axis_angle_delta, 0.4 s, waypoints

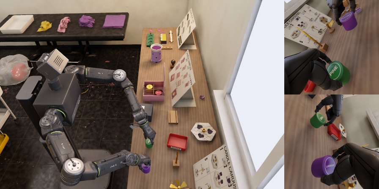R 565 -274 100, 20 -20 -96, 71 71 0, 33, tips 13 8 105, 12 69 106, 5 37 53, -9 36 47, -18 35 43. L 580 -85 75, 1 0 -100, -71 71 -1, 32, tips 12 -9 105, 13 -70 106, 5 -37 54, -8 -35 48, -18 -34 43. Base. Camera 623 -893 1316, -6 71 -70, 100 4 -4

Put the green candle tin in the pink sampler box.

right position: 0.3 5.3 6.0; rotation: 0.05 0.07 1.00 0.8; gripper: 1.8; thumb: 0.0 1.3 -0.1; index: 0.2 -1.3 -0.1; middle: 0.0 0.0 0.0; ring: 0.0 0.0 0.0; little: 0.0 0.0 0.0
left position: 0.0 0.0 7.9; rotation: 0.23 0.79 -0.56 0.1; gripper: 1.7; thumb: 0.0 -1.2 -0.1; index: 0.1 1.2 -0.1; middle: 0.0 -0.1 -0.1; ring: 0.0 0.0 0.0; little: 0.0 0.0 0.0
base: 0.0 0.0 0.0
